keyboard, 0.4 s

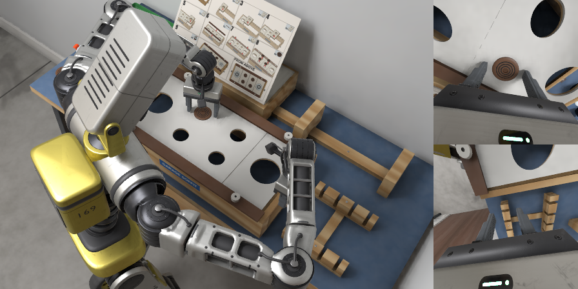R 230 1176 677, 0 100 0, 57 0 82, 45. L -3 1242 1023, 0 100 0, -97 0 25, 76. Base. Camera 2208, 3 81 58, 100 -3 0

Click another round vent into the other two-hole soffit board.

L> a19 r28 w8 q4
